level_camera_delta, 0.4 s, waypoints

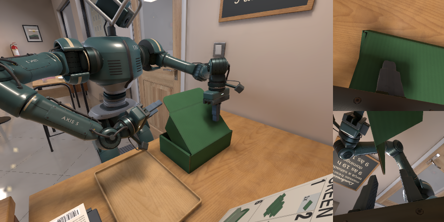R -44 218 542, 64 -17 75, -38 78 50, 40. L 201 289 586, 6 100 -5, -79 1 -62, 0. Base. Camera 1235, -1 40 92, 100 2 0

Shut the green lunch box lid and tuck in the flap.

R516491506505499504486 L500501500500500500501 B500500500
